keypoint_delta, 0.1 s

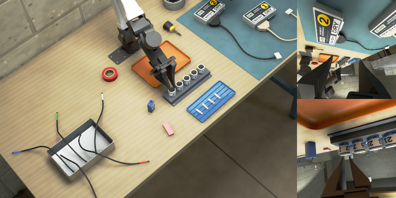R -62 1471 1095, 49 53 -69, 81 0 58, 16. L 160 1409 1484, -17 80 -57, 85 -17 -50, 75. Camera 1538, -8 81 58, 100 10 0

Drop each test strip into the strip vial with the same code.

R500500500
